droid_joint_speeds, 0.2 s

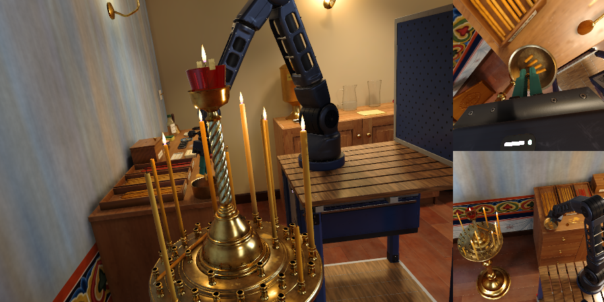R joints -31 16 -12 133 12 17 38, 649 115 93, 24 10 -97, -45 -87 -20, 7. Camera 508 1255 478, 3 -96 -27, -99 0 -14

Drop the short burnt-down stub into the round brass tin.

[0.11, 0.14, 0.12, 0.03, 0.10, -0.18, -0.10, 1.00]
